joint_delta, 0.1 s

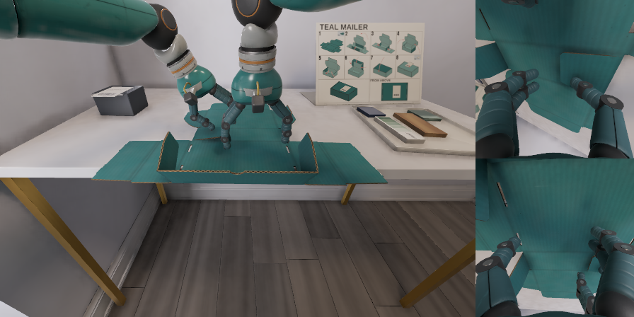R joints 91 28 -83 70 79 -76 -27, 560 -40 46, 14 -5 -99, 0 100 -5, 110, tips 0 -64 146, 12 63 146, -12 63 147. L joints 81 24 -60 38 92 -60 -73, 668 44 41, 20 -45 -87, 13 89 -43, 49, tips 0 33 146, 12 -33 147, -12 -33 147. Torso joints 472. Base. Head 0 34. Camera 195 0 241, 83 0 -56, 0 -100 0

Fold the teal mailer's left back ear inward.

R496500497507471503600501t500500500i500500500m500500500 L495494505487506504484508t500508501i500500500m500500500 B500500500 E500500
